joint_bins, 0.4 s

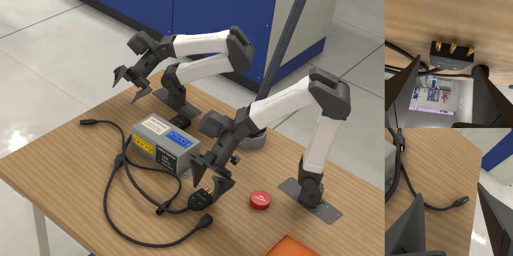R joints -55 -61 168 30 34 95, 273 -316 126, 90 16 -40, 40 -66 63, 75. L joints 52 -5 136 21 123 46, 296 103 29, 66 3 -75, -3 100 1, 75. Camera 1180 922 1234, -55 -55 -63, -74 67 6

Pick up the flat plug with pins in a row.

128 128 128 128 128 128 255 122 136 129 118 126 123 255
